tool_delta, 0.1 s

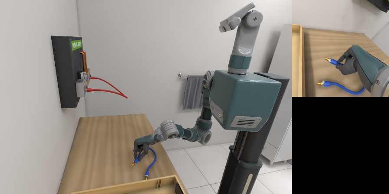R -10 556 626, -23 95 -20, -89 -12 45, 0, tips 16 35 124, 16 54 126, 7 44 65, -10 41 58, -22 41 52. Base. Camera 635, 2 34 94, 100 -6 0

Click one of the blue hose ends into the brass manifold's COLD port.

R508515447486497504500t504536482i509458475m500500498r500500498l500501499 B500500500
